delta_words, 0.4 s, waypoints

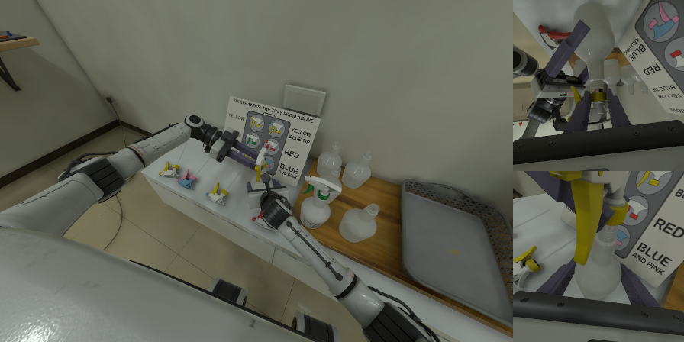R 20 552 425, -13 56 82, 99 0 16, 88. L 15 431 420, 87 40 -29, 30 3 95, 32. Base. Camera 996, 0 74 67, 100 0 0

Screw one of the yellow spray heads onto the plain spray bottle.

R right 0 close 6 L down 15 tipaway 0 close 10 B500500500
